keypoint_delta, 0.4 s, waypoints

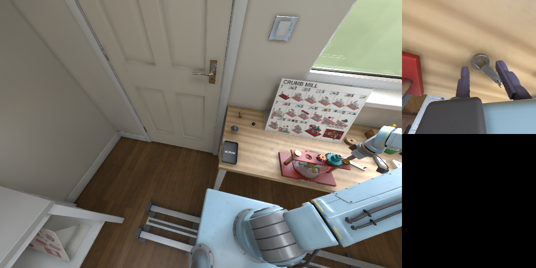R 750 627 303, 1 100 0, 94 -1 35, 45. Base. Camera 660, 0 80 60, 100 0 0

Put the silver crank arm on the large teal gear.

R504520500
